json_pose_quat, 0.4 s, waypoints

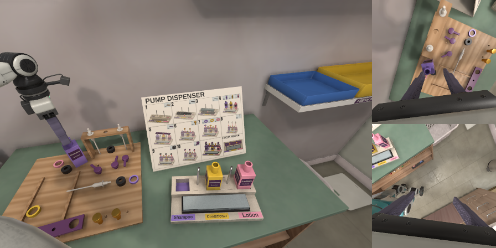R 297 -412 387, 0 0 -100, 0 -100 0, 128. L 341 635 179, -1 -1 -100, -35 -94 1, 61. Base. Head 26 38. Camera 148 38 577, 71 34 -62, 44 -90 0
{"right": {"position": [0.297, -0.412, 0.387], "rotation": [0.001, -1.000, 0.000, 0.000], "gripper": 0.128}, "left": {"position": [0.341, 0.635, 0.179], "rotation": [0.004, 0.984, -0.180, -0.003], "gripper": 0.061}, "base": [0.000, 0.000, 0.000], "head": [0.453, 0.663]}

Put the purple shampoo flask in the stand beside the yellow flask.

{"left": {"position": [0.352, 0.656, 0.171], "rotation": [-0.001, 0.985, -0.170, 0.000]}}
